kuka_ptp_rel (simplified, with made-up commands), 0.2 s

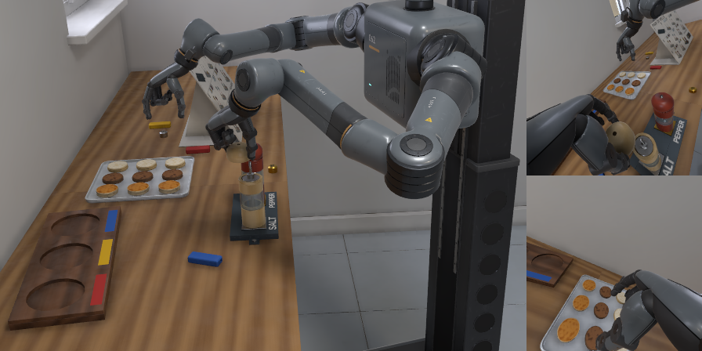R joints 24 75 -23 117 51 -71 71, 597 -337 1045, 6 19 -98, 91 -42 -2, 46, tips 17 4 124, 27 88 125, 6 44 75, -13 40 66. L joints 44 57 -39 129 72 -70 30, 488 38 1061, -16 -13 -98, -70 71 2, 33, tips 16 -11 123, 26 -75 125, 6 -45 63, -14 -42 57. Torso joints 694. Base. Camera 751 1387 1610, -21 -89 -41, -97 25 -6

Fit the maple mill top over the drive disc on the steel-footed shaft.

R: PTP_REL {A1 -0.15, A2 0.11, A3 0.12, A4 0.14, A5 0.02, A6 0.04, A7 0.06}
R: GRIP(45.9)
L: PTP_REL {A1 -0.23, A2 -0.01, A3 -0.19, A4 0.11, A5 -0.34, A6 0.19, A7 0.03}
L: GRIP(17.6)
